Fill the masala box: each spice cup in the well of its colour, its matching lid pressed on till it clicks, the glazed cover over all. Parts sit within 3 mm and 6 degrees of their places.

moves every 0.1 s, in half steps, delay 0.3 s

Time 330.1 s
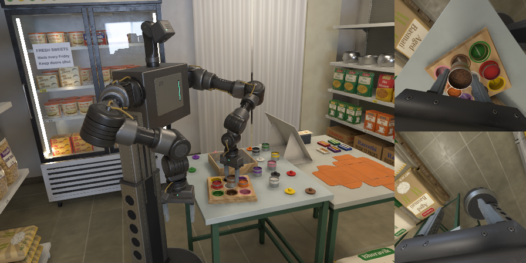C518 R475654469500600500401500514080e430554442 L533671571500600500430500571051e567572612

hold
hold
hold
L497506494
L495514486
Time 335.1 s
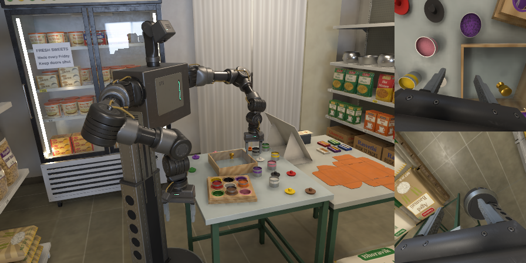C518 R476654470500600500401500513080e431554442 L578672660500600500400500494067e559562705

L549504600500474500500
L549506600500472498500
L551508600502472498500
L551508598502474500500
L551508598500474500500
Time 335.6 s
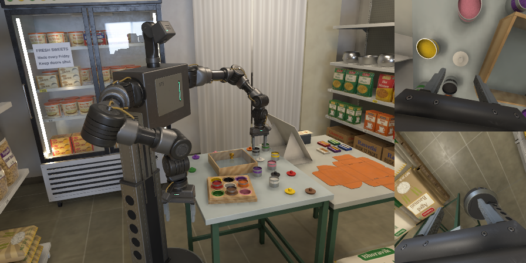C518 R476654470500600500401500513080e431554442 L591673686499600500405499470067e554562712

L549508596500474498500
L541514583502478498500
L532520563502482500500
L519524536
L508524517502496500500
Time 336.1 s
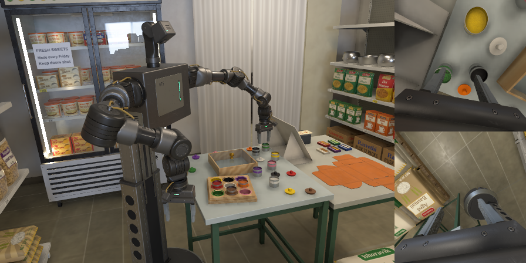C518 R476654469500600500401500513080e431554442 L604676711500600499414499448067e556567708

L500516504
L500506500
L500500500500500498500
hold
hold
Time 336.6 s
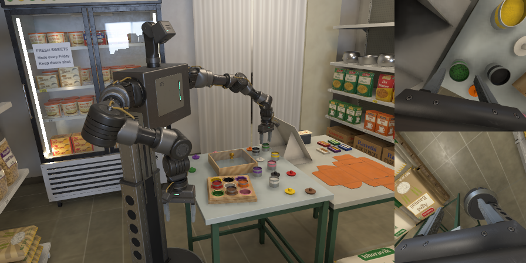C518 R476654469500600500401500513080e431554442 L607681718499600500418500443067e558573703

L500520502
L500538504
L500540504
L502526502
L500512502
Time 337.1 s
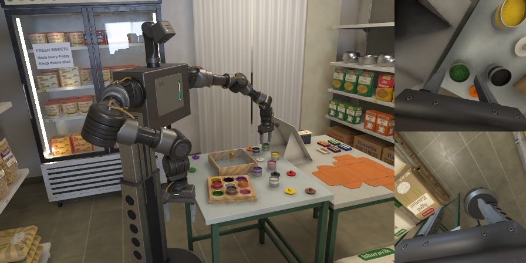C518 R476654470500600500401500513080e431554442 L607683718500600500418500443067e558576702

L500504500
hold
L500500498500500500460
L500500500500500500460
L500500500500500500460
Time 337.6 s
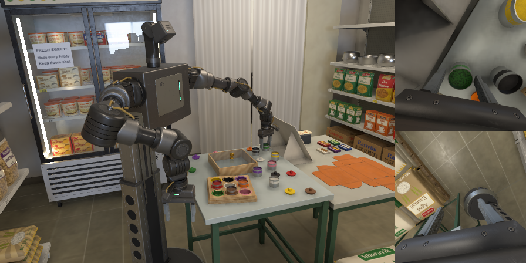C518 R476654470500600500401500513080e431554442 L607688719500600500418500443067e559580699

L500498500500500500460
L498496500500500500490
L495480494500500500490
L490460483500498500490
L476440460
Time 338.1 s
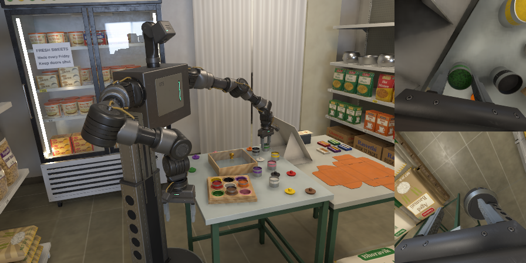C518 R476654470500600500401500513080e431554442 L607688719500600500418500443051e559579700

L460430437e471420559
L447442418498498500500e471438553
L442466407
L439484401500496502500
L441490401
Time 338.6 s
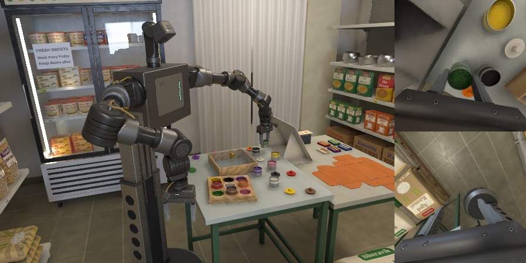C518 R476653470500600500401500513080e431554442 L602676709501600500418501442051e553563712

L439492399
L437492401498498502500
L437492399498496500500
L437494399e526500472
L439496399500496500500e533506461
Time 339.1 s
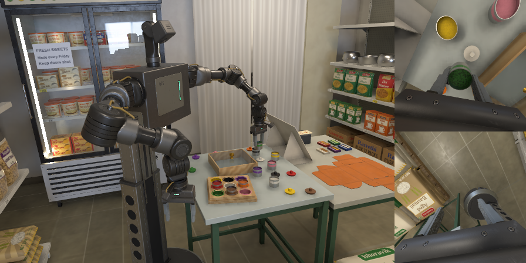C518 R476654470500600500401500513080e431554442 L586672684500600501420501440051e551561714

L441498401e536514453
L439500401500498502500e539520444
L439498401500498502500e544518434
L437498401498496500500e545518420
L437498401e544520412
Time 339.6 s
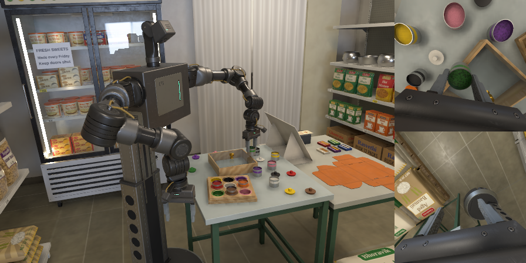C518 R476654469500600500401500513080e431554442 L570671659500600500422501438051e559564704

L439498399500498500500
L439498399500498502500
L439498401500496502500
L437498401
L439496399500498500500
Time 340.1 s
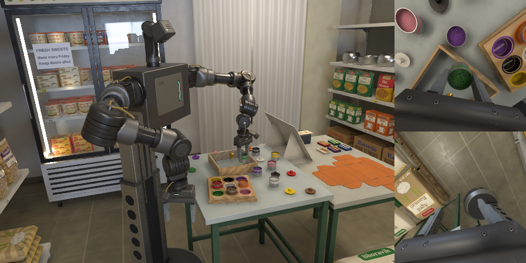C518 R476654470500600500401500513080e431554442 L554670633501600500423500436051e571570680

L439494401500498500500e510516359
L437494401500496500500e499512356
L437496401e488514361
L437498399500498500500e479502357
L439498401500496500500e471488358
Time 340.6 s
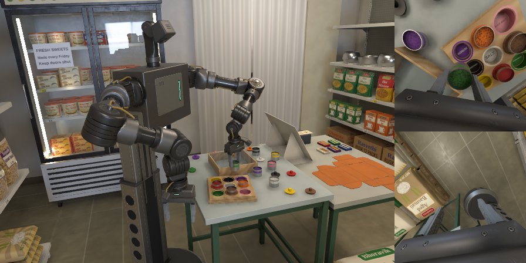C518 R476654470500600500401500513080e431554442 L538669607500600500425500434051e574575645

L441498401e462490367
L441500405e456502387
L449508420498498500500
L460516439
L479524466
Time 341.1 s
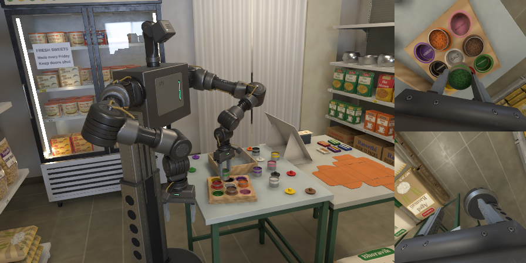C518 R476654469500600500401500513080e431554442 L522669582500600500427500432051e566575610

L493524487
L500516500
L500506500500500500500
L500500500
hold
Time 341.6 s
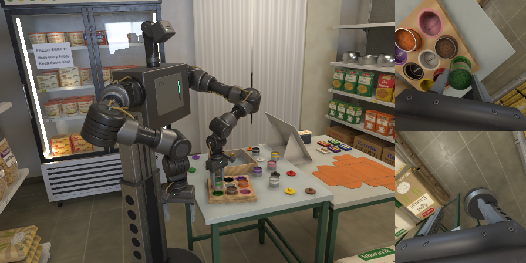C518 R476654469500600500401500513080e431554442 L515674571500600500427500431051e560580603

hold
L500516500
L502534500
L500542500
L500540500
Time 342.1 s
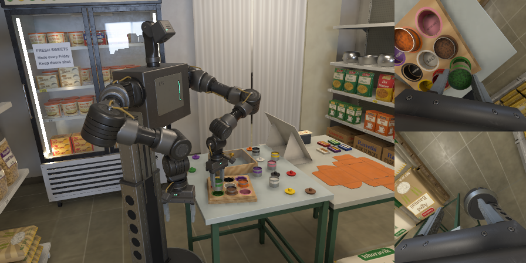C518 R476654469500600500401500513080e431554442 L515675570500600500427500431051e560581603

L500534500
L500526500
L500516500
L500510502500498500510
hold
